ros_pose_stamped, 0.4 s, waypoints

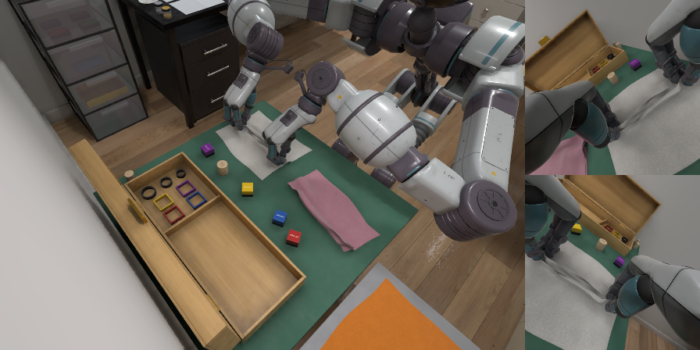R 676 -244 23, 1 -2 -100, 100 5 1, 0, tips 22 46 154, 29 66 155, 6 62 156. L 687 -62 23, 1 2 -100, -99 13 -1, 0, tips 22 -42 153, 29 -60 154, 6 -58 154. Base. Camera 1132 333 675, -43 -45 -78, -74 68 2
right_pose: {position: {x: 0.6764, y: -0.2445, z: 0.0232}, orientation: {x: 0.689, y: 0.725, z: -0.002, w: 0.012}}
right_gripper: {position: 0.0000}
right_thumb: {thumb_x: 0.0217, thumb_y: 0.0458, thumb_z: 0.1543}
right_index: {index_x: 0.0295, index_y: 0.0664, index_z: 0.1551}
right_middle: {middle_x: 0.0058, middle_y: 0.0624, middle_z: 0.1556}
left_pose: {position: {x: 0.6867, y: -0.0617, z: 0.0226}, orientation: {x: -0.659, y: 0.752, z: 0.002, w: 0.010}}
left_gripper: {position: 0.0000}
left_thumb: {thumb_x: 0.0217, thumb_y: -0.0417, thumb_z: 0.1530}
left_index: {index_x: 0.0294, index_y: -0.0599, index_z: 0.1540}
left_middle: {middle_x: 0.0056, middle_y: -0.0582, middle_z: 0.1536}
base: {forward: 0.0000, left: 0.0000, turn_left: 0.000}

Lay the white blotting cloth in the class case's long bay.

right_pose: {position: {x: 0.6767, y: -0.2440, z: 0.0670}, orientation: {x: 0.689, y: 0.725, z: -0.002, w: 0.012}}
right_thumb: {thumb_x: 0.0227, thumb_y: 0.0592, thumb_z: 0.1504}
right_index: {index_x: 0.0291, index_y: 0.0598, index_z: 0.1529}
right_middle: {middle_x: 0.0063, middle_y: 0.0576, middle_z: 0.1535}
left_pose: {position: {x: 0.6868, y: -0.0628, z: 0.0660}, orientation: {x: -0.659, y: 0.752, z: 0.001, w: 0.010}}
left_thumb: {thumb_x: 0.0221, thumb_y: -0.0496, thumb_z: 0.1509}
left_index: {index_x: 0.0289, index_y: -0.0541, index_z: 0.1523}
left_middle: {middle_x: 0.0065, middle_y: -0.0578, middle_z: 0.1531}
base: {forward: 0.0001, left: 0.0002, turn_left: 0.000}
